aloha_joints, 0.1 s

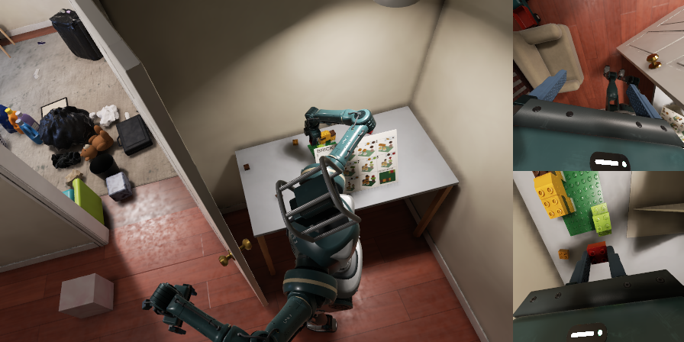R joints 69 124 -97 99 -81 64 -58, 137 -640 160, 1 0 -100, -50 86 0, 30. L joints -22 133 35 84 129 -99 19, 431 367 491, 0 0 -100, 0 -100 0, 110. Torso joints 428. Base. Camera -2 508 1625, 23 -52 -82, -97 -20 -14
[-0.382, 2.323, 0.615, 1.470, 2.251, -1.721, 0.328, 1.00, 1.207, 2.157, -1.696, 1.726, -1.421, 1.114, -1.005, 0.28, 0.428, 0.000, 0.000, 0.000]

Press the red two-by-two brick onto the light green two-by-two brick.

[-0.383, 2.325, 0.616, 1.468, 2.252, -1.721, 0.328, 1.00, 1.203, 2.224, -1.754, 1.732, -1.410, 1.071, -1.098, 0.00, 0.428, 0.000, 0.000, 0.000]
